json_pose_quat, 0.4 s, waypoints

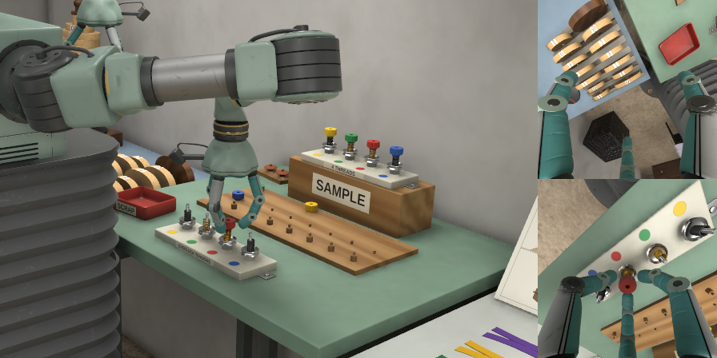R 346 -250 68, 0 0 -100, 92 39 0, 34, tips 0 -25 146, 22 12 146, -21 13 146. L 382 231 261, 0 0 -100, 0 -100 0, 142, tips 0 82 147, 71 -41 147, -71 -41 147. Base. Camera -494 -1268 559, 64 70 -30, 75 -66 4
{"right": {"position": [0.346, -0.250, 0.068], "rotation": [0.000, -0.551, -0.834, -0.001], "gripper": 0.034, "thumb": [0.000, -0.025, 0.146], "index": [0.022, 0.012, 0.146], "middle": [-0.021, 0.013, 0.146]}, "left": {"position": [0.382, 0.231, 0.261], "rotation": [0.000, -1.000, 0.000, 0.001], "gripper": 0.142, "thumb": [0.000, 0.082, 0.147], "index": [0.071, -0.041, 0.147], "middle": [-0.071, -0.041, 0.147]}, "base": [0.000, 0.000, 0.000]}

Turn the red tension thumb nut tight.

{"right": {"rotation": [0.001, -0.444, -0.896, -0.001], "thumb": [0.000, -0.026, 0.146], "index": [0.021, 0.012, 0.146]}, "left": {"position": [0.382, 0.231, 0.260], "rotation": [0.000, -1.000, -0.001, 0.001]}}
